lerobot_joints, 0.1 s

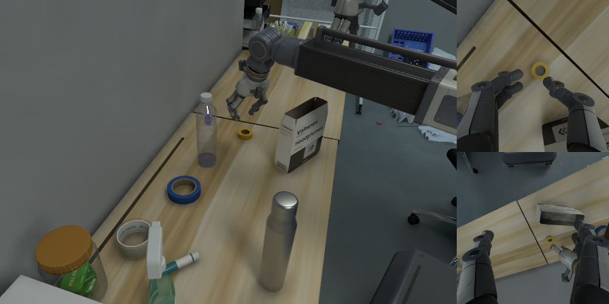R joints -19 112 193 0 -112 -71, 588 17 304, 0 0 -100, 0 100 0, 126, tips 0 -75 146, 12 74 147, -12 74 147. L joints 0 91 244 8 -73 59, 789 136 101, 31 -14 -94, -49 -87 -3, 32, tips 0 25 146, 12 -24 146, -12 -24 146. Torso joints 462. Camera 278 877 628, 48 -64 -60, -78 -62 3
{"right_j1.pos": -19.2, "right_j2.pos": 111.7, "right_j3.pos": 192.6, "right_j4.pos": 0.0, "right_j5.pos": -111.8, "right_j6.pos": -70.8, "right_grip.pos": 100, "right_thumb_x.pos": 0.0, "right_thumb_y.pos": -74.9, "right_thumb_z.pos": 145.6, "right_index_x.pos": 11.5, "right_index_y.pos": 73.6, "right_index_z.pos": 146.7, "right_middle_x.pos": -11.5, "right_middle_y.pos": 73.6, "right_middle_z.pos": 146.7, "left_j1.pos": 0.0, "left_j2.pos": 90.9, "left_j3.pos": 243.7, "left_j4.pos": 8.4, "left_j5.pos": -73.0, "left_j6.pos": 59.2, "left_grip.pos": 26, "left_thumb_x.pos": 0.0, "left_thumb_y.pos": 25.5, "left_thumb_z.pos": 145.7, "left_index_x.pos": 11.5, "left_index_y.pos": -24.0, "left_index_z.pos": 146.4, "left_middle_x.pos": -11.5, "left_middle_y.pos": -24.0, "left_middle_z.pos": 146.4, "t1.pos": 462.2}

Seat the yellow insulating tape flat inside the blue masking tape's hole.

{"right_j1.pos": -19.2, "right_j2.pos": 111.8, "right_j3.pos": 192.5, "right_j4.pos": 0.0, "right_j5.pos": -111.8, "right_j6.pos": -70.8, "right_grip.pos": 100, "right_thumb_x.pos": 0.0, "right_thumb_y.pos": -74.9, "right_thumb_z.pos": 145.6, "right_index_x.pos": 11.5, "right_index_y.pos": 73.6, "right_index_z.pos": 146.8, "right_middle_x.pos": -11.5, "right_middle_y.pos": 73.6, "right_middle_z.pos": 146.8, "left_j1.pos": -0.8, "left_j2.pos": 89.6, "left_j3.pos": 252.9, "left_j4.pos": 8.8, "left_j5.pos": -71.2, "left_j6.pos": 58.6, "left_grip.pos": 26, "left_thumb_x.pos": 0.0, "left_thumb_y.pos": 25.4, "left_thumb_z.pos": 145.8, "left_index_x.pos": 11.5, "left_index_y.pos": -24.8, "left_index_z.pos": 147.1, "left_middle_x.pos": -11.5, "left_middle_y.pos": -24.8, "left_middle_z.pos": 147.1, "t1.pos": 462.2}
